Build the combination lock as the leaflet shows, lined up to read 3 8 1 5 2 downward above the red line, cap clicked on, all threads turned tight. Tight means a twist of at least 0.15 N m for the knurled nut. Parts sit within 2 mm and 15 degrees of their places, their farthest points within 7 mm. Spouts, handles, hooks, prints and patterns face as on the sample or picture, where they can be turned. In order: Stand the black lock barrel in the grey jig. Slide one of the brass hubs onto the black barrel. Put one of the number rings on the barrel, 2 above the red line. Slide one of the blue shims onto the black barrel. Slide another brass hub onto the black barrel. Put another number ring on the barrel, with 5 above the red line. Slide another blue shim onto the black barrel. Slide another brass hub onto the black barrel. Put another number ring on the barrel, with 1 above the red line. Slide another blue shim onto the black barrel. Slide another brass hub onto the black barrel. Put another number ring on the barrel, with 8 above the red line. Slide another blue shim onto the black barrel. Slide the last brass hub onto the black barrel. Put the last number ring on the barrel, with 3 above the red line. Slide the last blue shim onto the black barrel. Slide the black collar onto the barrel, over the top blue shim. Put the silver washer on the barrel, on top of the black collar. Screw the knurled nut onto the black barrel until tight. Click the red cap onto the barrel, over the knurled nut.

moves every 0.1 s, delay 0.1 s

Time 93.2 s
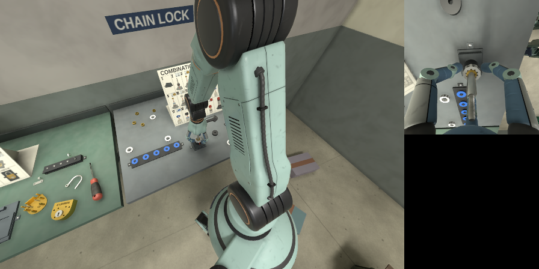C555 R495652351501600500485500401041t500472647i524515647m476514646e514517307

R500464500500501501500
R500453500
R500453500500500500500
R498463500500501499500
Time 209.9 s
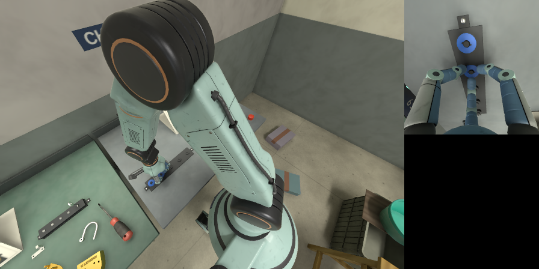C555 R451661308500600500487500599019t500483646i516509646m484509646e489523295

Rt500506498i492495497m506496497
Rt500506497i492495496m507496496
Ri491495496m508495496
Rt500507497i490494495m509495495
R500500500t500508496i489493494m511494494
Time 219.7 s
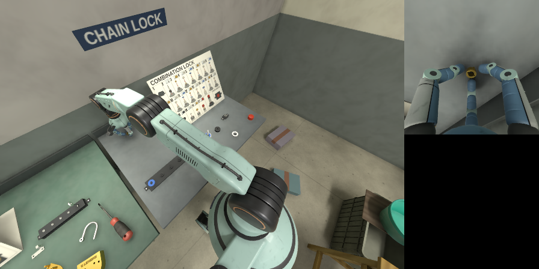C555 R392663370498600501420498560032t500476646i520512647m480512647e462579322

Rt500505500i495497500m505497500
hold
Rt500505500i495497500m505497500
Rt500505500i495497500m505497500
Rt500505500i495497500m505497500
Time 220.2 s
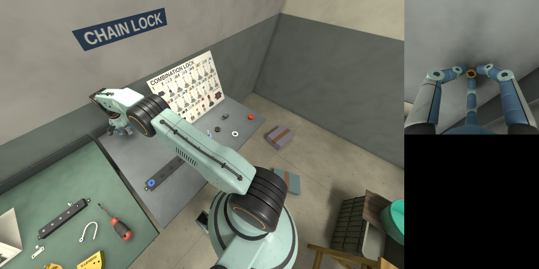C555 R392663370498600501420498560021t500481647i516510647m484509647e462579322

Rt500505500i495497500m505497500
Rt500503498i496497497m505497497
Rt500507496i490494494m510494494
Rt500511494i485491490m515491490
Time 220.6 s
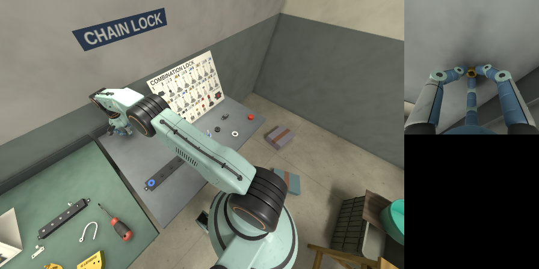C555 R392663370498600501420498560016t500483647i514508647m487508647e462579322

Rt500512494i485491491m515491491
hold
hold
R500491500
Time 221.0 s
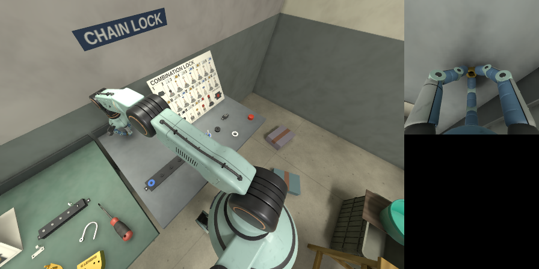C555 R392663370498600501420498560015t500484646i513508646m487507646e462579322

R502482500
R512476498499500499500
R526475496499501498500
R540475494499502499500
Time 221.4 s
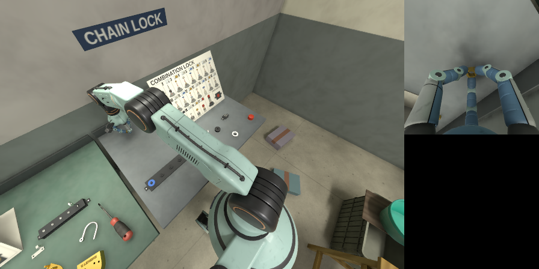C555 R398654369499600501420499560015t500484646i513508646m487507646e466567321

R549478492499503499500
R554480490500503499500
R555481490500503499500
R556481490
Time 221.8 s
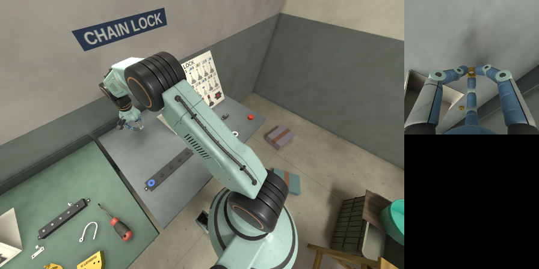C555 R420645365499600501423499564015t500484646i513508646m487507646e480542317

R555482491499502499500
R556482491499503499500
R556483491
R555483491500502499500
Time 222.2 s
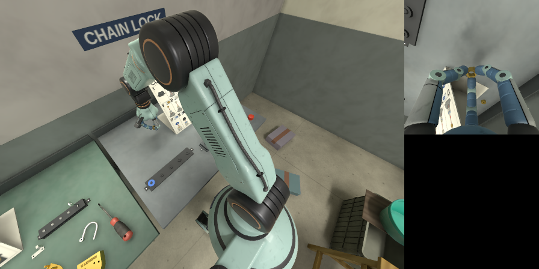C555 R442639361499600500425499566015t500484646i513508646m487507646e491530313

R555484491500502499500
R557484491499502499500
R557485491499502499500
R556486492
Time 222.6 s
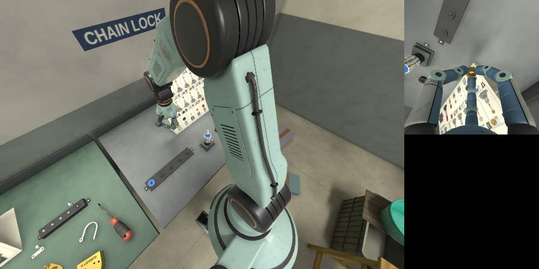C555 R469631357499600500427499569015t500484646i513508646m487507646e510516302

R556487492500501499500
R557488492499502499500
R554489492
R549491494
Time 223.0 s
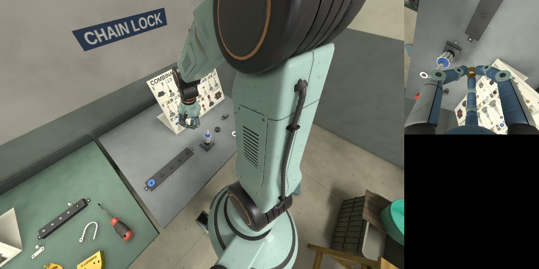C555 R493626353499600500428499570015t500484646i513508646m487507646e521510292

R540493495500501499500
R528495496
R518497498
R509499500
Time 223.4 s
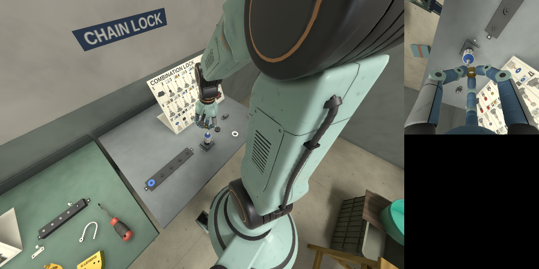C555 R507624351499600500429499571015t500484646i513508646m487507646e525508286

Rm513491492
hold
hold
hold
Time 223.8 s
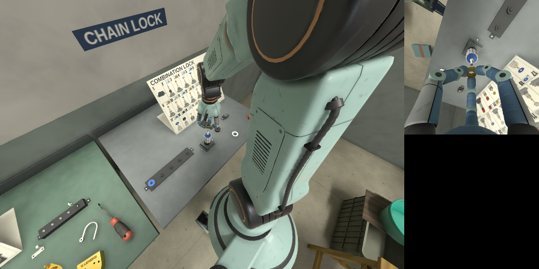C555 R507624351500600500429500571015t500484646i513508646m487507646e525508286

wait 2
R500505500500502500500
R499512500500503500500
R499518500500503500500
R500522500
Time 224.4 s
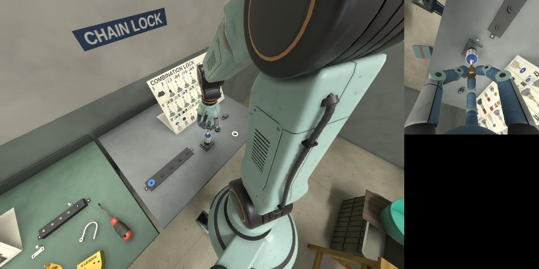C555 R507628351500600500431500573015t500484646i513508646m487507646e524509289

R501522499
R500519499
R500515500
R500511500
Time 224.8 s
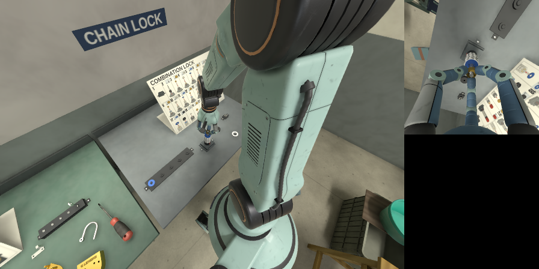C555 R507637351500600500432500573015t500484646i513508646m487507646e522511295

R500505500
hold
hold
R500503500
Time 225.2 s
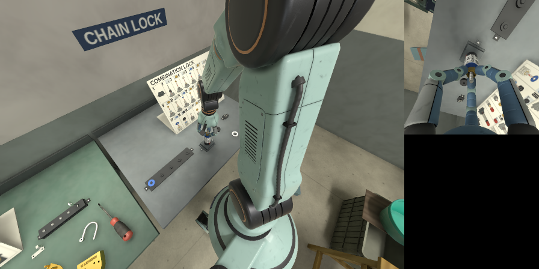C555 R507639351500600500432500573015t500484646i513508646m487507646e522511297

R500506500
R500505500
hold
hold
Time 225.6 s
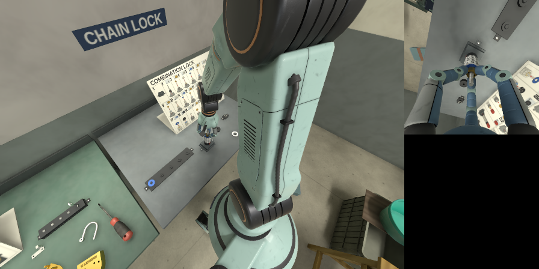C555 R507640351500600500432500573015t500484646i513508646m487507646e521511298

hold
Rt500506497i493495496m507496496
Rt500501500i499500500m501500500
Rt500498500i502501500m498501500
Rt500496500i503502500m497502500
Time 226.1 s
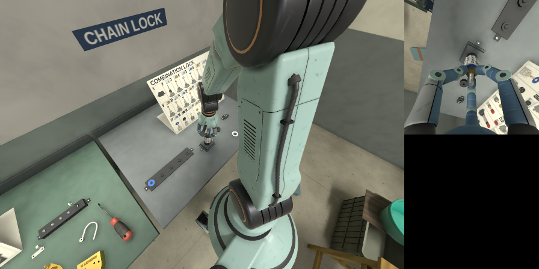C555 R507640351500600500432500573018t500482647i515509647m486508647e521511298

Ri503502500m497502500
Rt500497500
Rt500499500i502501500m497501500
Rm498501500
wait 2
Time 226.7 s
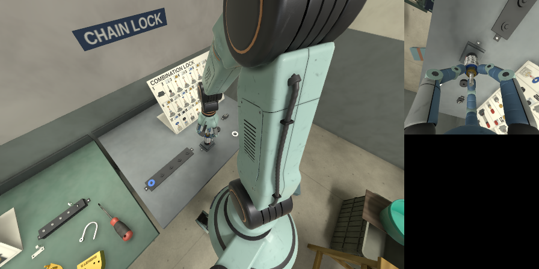C555 R507640351500600500432500573026t500479647i518511647m482510647e521511298

R500491500t500494500i505503500m495503500
R500480500t500490500i509505500m492505500
R501470500
R503465502
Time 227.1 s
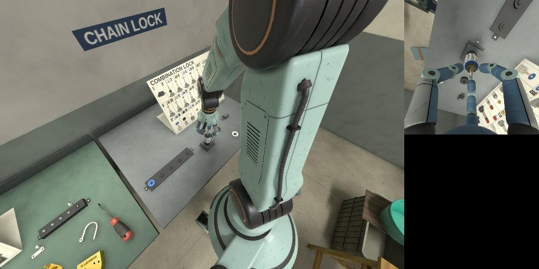C555 R507634351500600500432500573039t500472647i523514647m477513647e523510294

R511474508500502500500
R521487515499503500500
R533506520499503500500
R541521522
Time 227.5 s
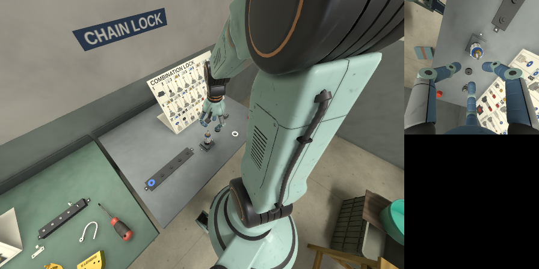C555 R516627356499600500434500575046t500469647i527516647m474515647e526509291

R545532519
R544538514500499499500
R542542511501497499500
R540543511501497499500
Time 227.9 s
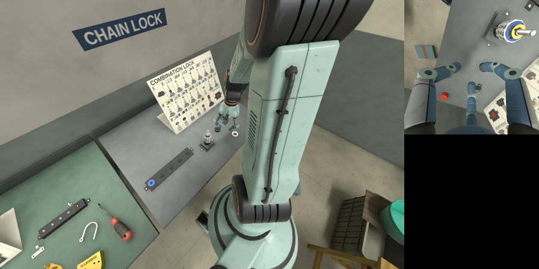C555 R535642363499600500433500574046t500469647i527516647m474515647e529514308

R534537508500497500500
R528531506500497500500
R520523505501498499500
R512514503
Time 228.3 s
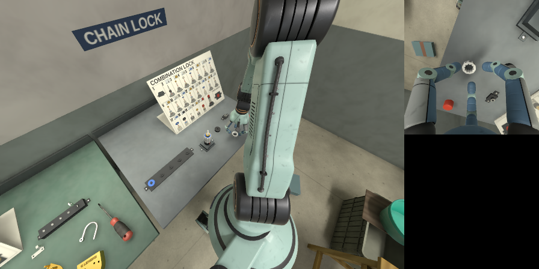C555 R547655366499600499431500572046t500469647i527516647m474515647e534520320

R506507501
R502502500
hold
hold
hold
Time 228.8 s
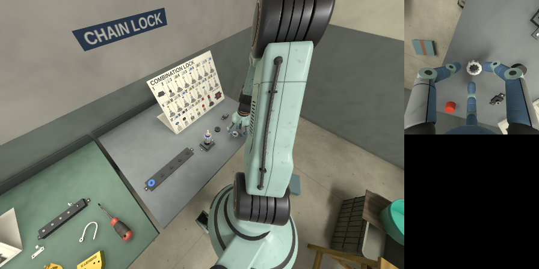C555 R550658367500600500430500572046t500469647i527516647m474515647e536522323

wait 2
R497507503
R495513505
R497514504
R499512501
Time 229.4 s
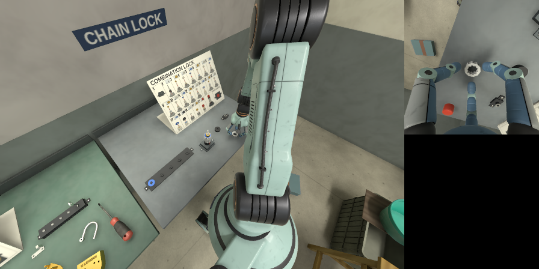C555 R548661368500600500430500572046t500469647i527516647m474515647e536525327

R500507500
R500502500
hold
hold
Rt500505500i496497500m505497500
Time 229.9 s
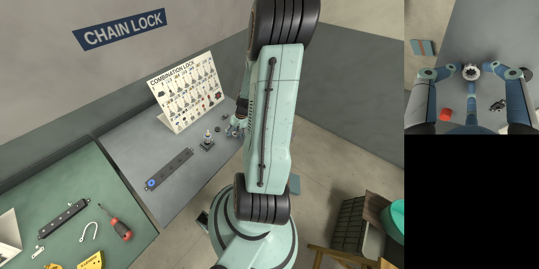C555 R548664368500600500430500572046t500469647i527516647m474515647e536526328

hold
Rt500505500i496497500m505497500
Rt500505500i495498500m505497500
Rt500505500i495498500m505497500
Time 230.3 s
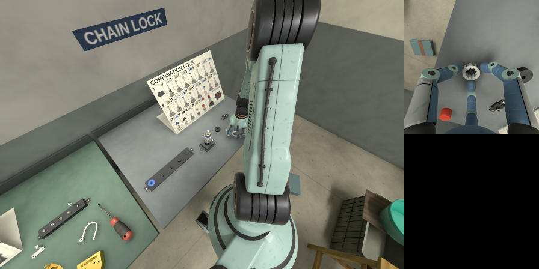C555 R548664368500600500430500572034t500475647i523513647m479512647e536526328

Rt500505500i495498500m505497500
Rt500503499i495497498m506497498
Rt500509496i488493494m513493493
Rt500514493i481489489m519489488
Rt500515493m520489489
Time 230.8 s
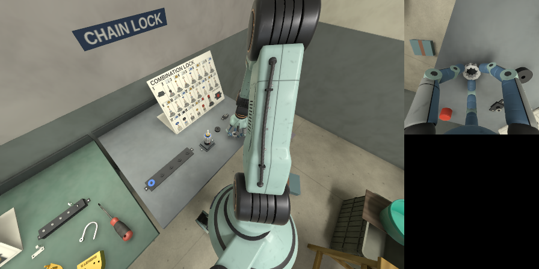C555 R548664368500600500430500572031t500477647i521512647m480511647e536526328

Ri481490490
Rm519490490
hold
hold
R500492500
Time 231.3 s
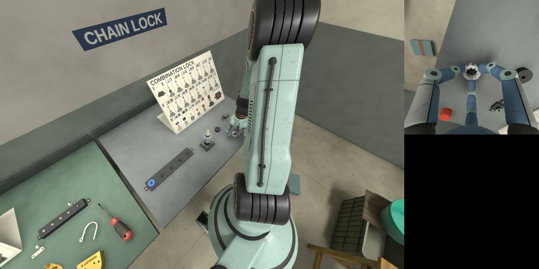C555 R548664368500600500430500572029t500478646i521511646m481511646e536526328

R499482500500499500500
R492470497500496500500
R483462492500492500500
R473458488500487500500
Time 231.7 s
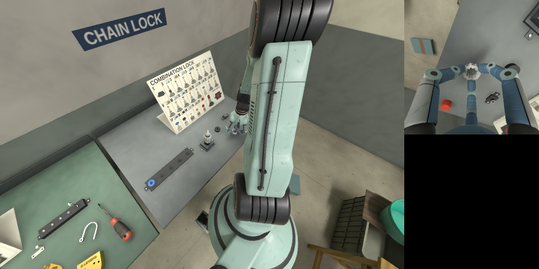C555 R546654367500600500427500569029t500478646i521511646m481511646e534522322

R467460485500484500500
R464461484499482500500
R461463482499481500500
R457469481499480501500
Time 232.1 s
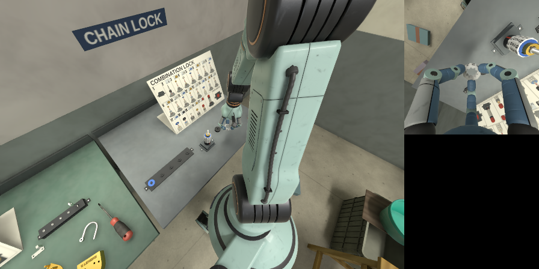C555 R529634359501600500411500546029t500478646i521511646m481511646e527511299

R456475482499480501500
R459484484499482500500
R465493487500486501500
R474498491500490501500i481492491
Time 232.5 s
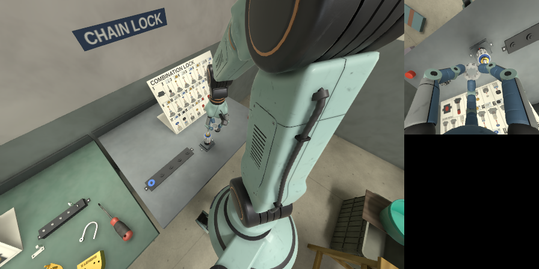C555 R513627353501600500403501523029t500478646i521511646m481511646e525508290

R483500494499494501500
R492501497499497501500
hold
hold
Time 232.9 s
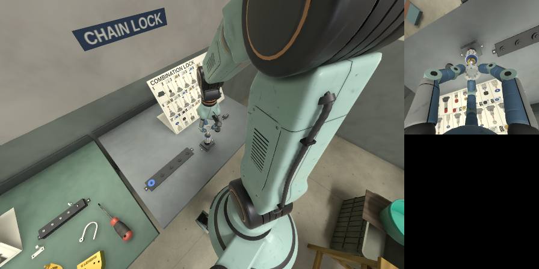C555 R507627351500600500401500515029t500478646i520511646m481511646e525508288

hold
hold
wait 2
R502507502492501504500
R504515504484502508500
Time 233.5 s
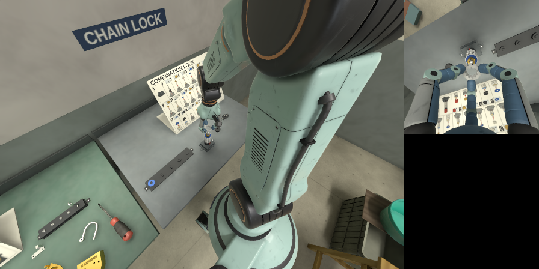C555 R507628351498600495401498516029t500478646i520511646m481511646e524509291

R504520506485502508500
R503520504489501506500
R501516500
R500511499499500501500
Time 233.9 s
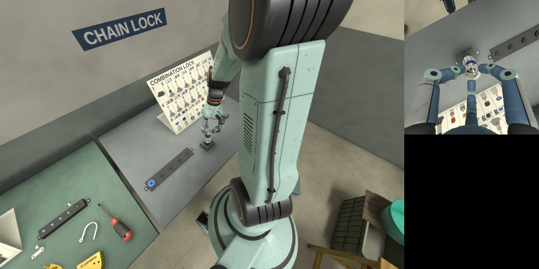C555 R508635352489597479402492518029t500478646i520511646m481511646e523513303

R498505498
R497502497
R497502497504500496500
R498502497508500493500t500511495i484493492m517492492
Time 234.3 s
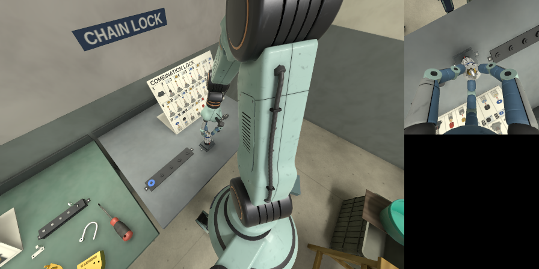C555 R507638351490598481402494518029t500478646i520511646m481511646e522514305

R497502498510500491500t500509496i486495494m514494494
R498503499510500490500
Rt500503500i498497500m503497499
Rt500501501i503498502m500498501
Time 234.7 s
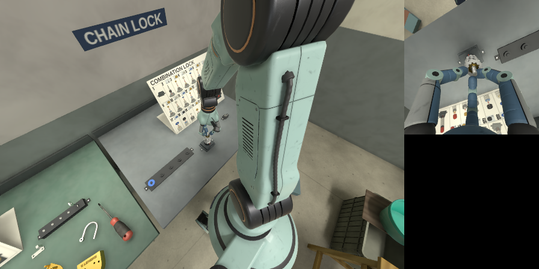C555 R507639351502600493402504518010t500484644i508508641m491507642e521512300

R500501500500500500500t500500501i505499503m498499501
Rt500502500i504499502m499499501
Rt500503499i502499502m501499500
Rt500505499i500498501m503498499
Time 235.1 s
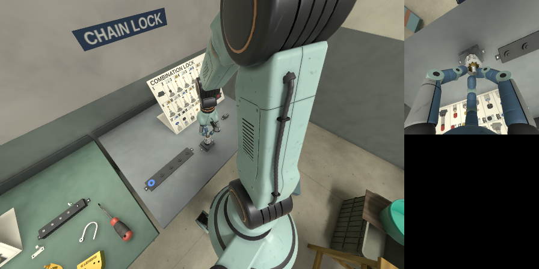C555 R507639351502600493402504518010t500483645i508507642m490506643e521512300

R500503500t500506498i499498500m504498498
R501505500t500507497i498497499m505497497
R501506500i498497499
Rt500509496i497496499m508495496
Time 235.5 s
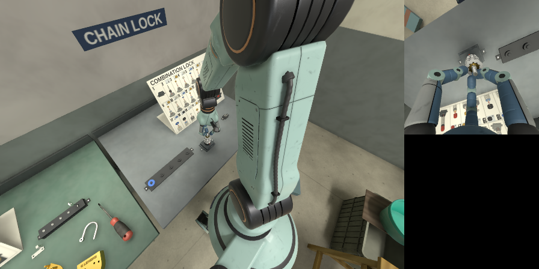C555 R507639351502600493402504518007t500484645i506506640m491505643e521512300

R500504499t500509496i497495499m509495495
Rt500510496i496495499m510495495
Rt500510496i495495498m511495494
Rt500510496i494494497m512495494
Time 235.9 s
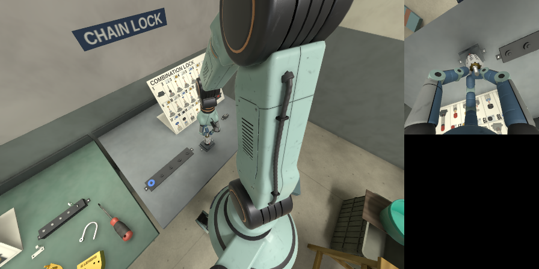C555 R507639351503600494402504518004t500487644i505505641m491502643e520512300

Rt500511495i492493496m513495493
hold
hold
hold
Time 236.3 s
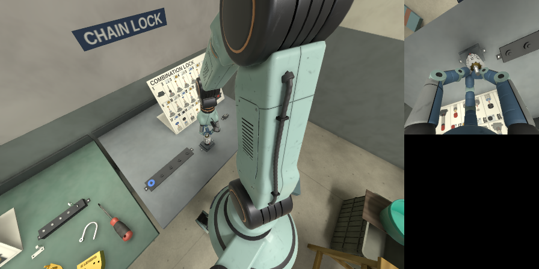C555 R507639351503600494402504518003t500487644i505506641m491500643e520512300

Ri492493495
Rm514497492
hold
hold
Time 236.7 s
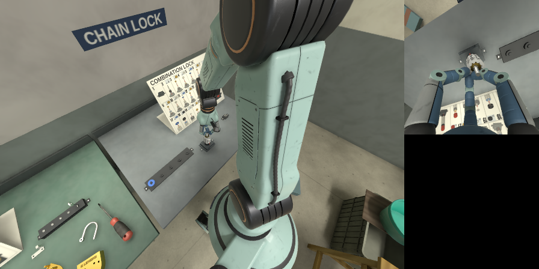C555 R507639351503600494402504518002t500488644i503505640m491500643e520512300

Rt500510495
Ri494492497
hold
hold
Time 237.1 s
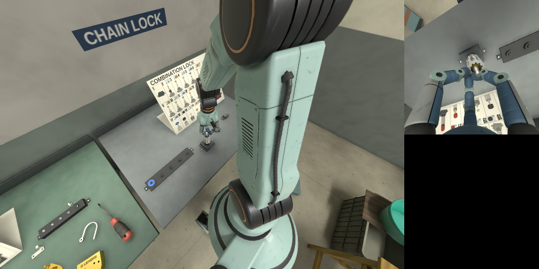C555 R507639351503600494402504518003t500488644i502506640m490499643e520512300

hold
Rt500511495
hold
hold
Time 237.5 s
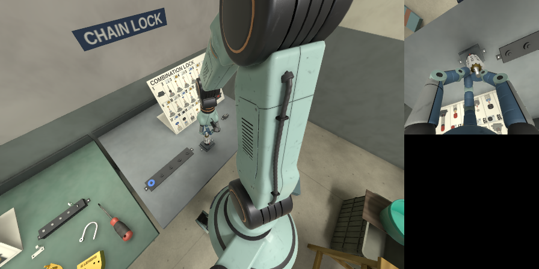C555 R507639351503600494402504518004t500487645i501507640m490498643e520512300

Rm516499492
Ri496491497
Rt500512494
Rm516499492
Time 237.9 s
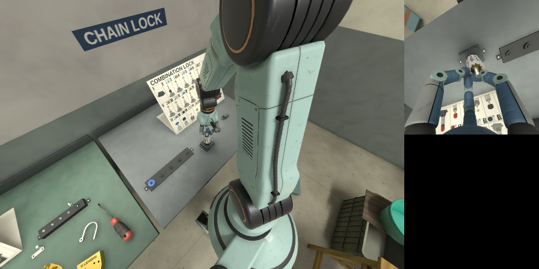C555 R507639351503600494402504518004t500487645i500507639m490498643e520512300

hold
hold
hold
hold
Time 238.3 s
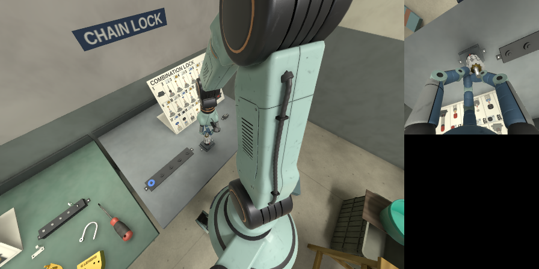C555 R507639351502600494402504518004t500487645i499507639m490497643e520512300

Rt500512494
hold
hold
Rt500514493
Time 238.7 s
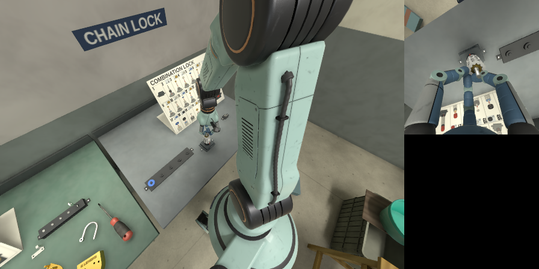C555 R507639351503600494402504518005t500486646i499507639m490497642e520512300

Rm516500493
hold
hold
Rt500515492
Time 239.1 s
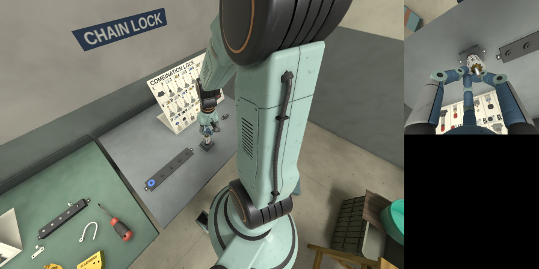C555 R507639351503600494402504518005t500486646i499507639m491496642e520512300

Ri497491498
Rm517501493
hold
hold
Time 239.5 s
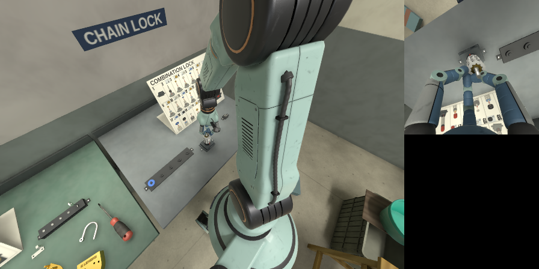C555 R507639351502600494402504518006t500485647i498507638m491495642e520512300

hold
R500502498500500500500t500516492i496493498
R500499497502500501500t500513493i500494500m512504496
R499495497503500502500t500501497i512500505m499511502
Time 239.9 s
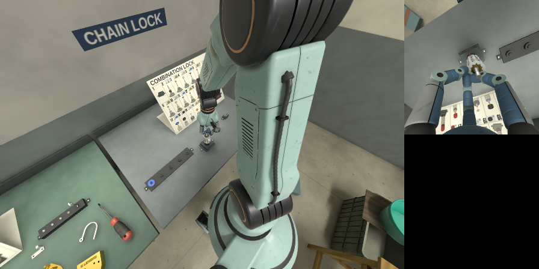C555 R507639351502600495402503518006t500484647i497507639m492494641e521512299

R499492497504500502500t500490499i523507507m487518505
R500492497503500501500t500483502i526509507m481516505
R500495498502500501500t500486502i523508505m485513503
R500498500i511504502
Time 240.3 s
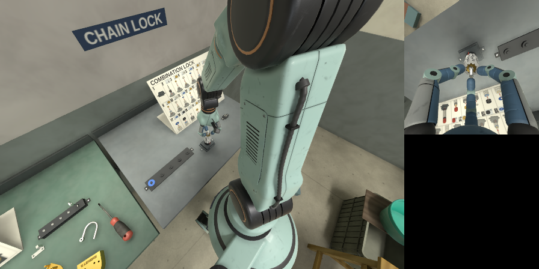C555 R507636350500600500402500518036t500473647i522514646m477511647e522510295

Rt500498500i504501500
Rm499501500
Ri499499500
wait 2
R500491500
